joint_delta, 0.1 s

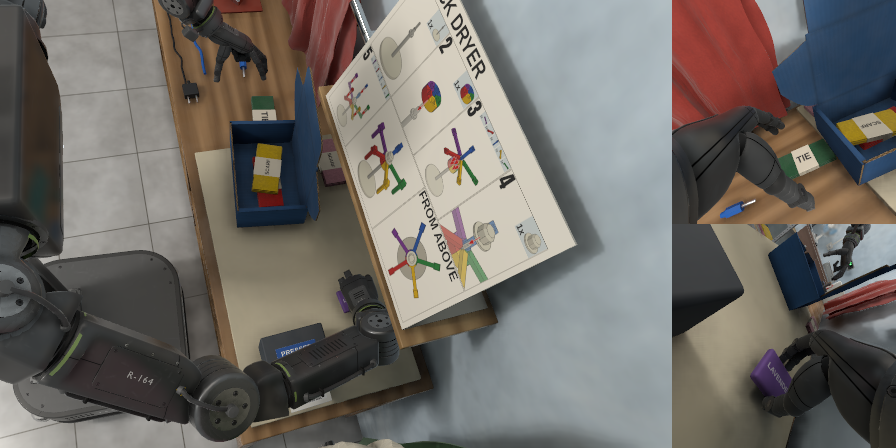R joints 49 27 -55 49 101 -63 -112, 593 -158 43, 31 16 -94, -25 97 8, 44, tips 13 10 104, 20 67 105, 5 66 105, -8 34 54, -18 33 48. L joints -37 82 7 117 64 -21 39, 424 338 140, 5 -38 -92, -100 0 -5, 81, tips 12 10 103, 20 -89 104, 5 -89 105, -8 -34 55, -18 -32 50. Torso joints 747. Base. Camera 305 -408 1056, 25 37 -90, 96 -20 18

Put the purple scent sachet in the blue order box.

R436555515648559549550483t499515498i500492499m500489497r500500498l500500498 L494498508501501498498500t500500500m500500500r500500500l500500500 B500500500
